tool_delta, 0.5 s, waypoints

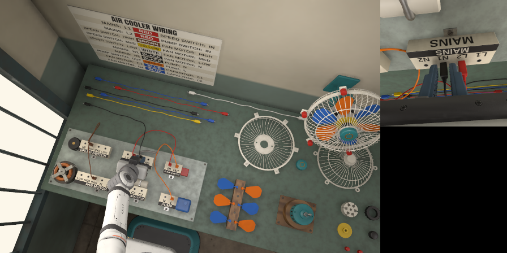R -205 1200 194, 13 85 52, -97 -1 25, 18. Base. Camera 1255, 0 96 27, 100 0 0

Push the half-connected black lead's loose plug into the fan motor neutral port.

R490500444498499509505
